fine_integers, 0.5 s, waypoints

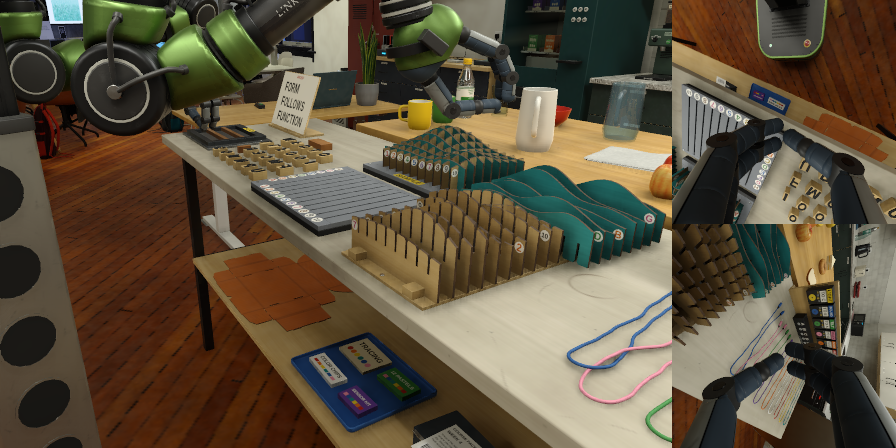R 337 -488 285, 57 -58 -59, 41 -42 81, 1, tips 0 -8 142, 12 10 145, -12 10 145. L 411 194 165, 0 -27 -96, 9 96 -27, 0, tips 0 8 142, 12 -9 145, -12 -9 145. Base. Camera -309 -751 381, 73 58 -36, 62 -78 -1
33742,-48811,28550,20678,8396,4300,115,0,-846,14238,1151,979,14459,-1151,979,14459,41139,19366,16527,1340,30977,-4295,0,0,760,14235,1151,-911,14475,-1151,-911,14475,0,0,0

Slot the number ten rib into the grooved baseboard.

33612,-48778,28610,20675,8400,4298,1253,0,-1555,14558,1152,1449,14709,-1151,1449,14709,41075,19317,16572,1328,30982,-4283,1151,0,1496,14499,1152,-1418,14659,-1151,-1418,14660,1,1,0
